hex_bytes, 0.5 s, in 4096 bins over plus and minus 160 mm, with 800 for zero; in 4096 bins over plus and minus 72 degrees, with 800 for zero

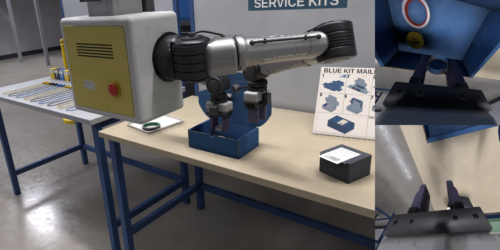R 219 437 1264, 0 100 0, 64 0 77, 39. L 96 512 1408, 0 100 0, 78 0 -63, 43. Base. Camera 1416, -2 33 94, 100 7 0

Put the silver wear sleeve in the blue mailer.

80080080080080080094B804801B918008008009B6800800800
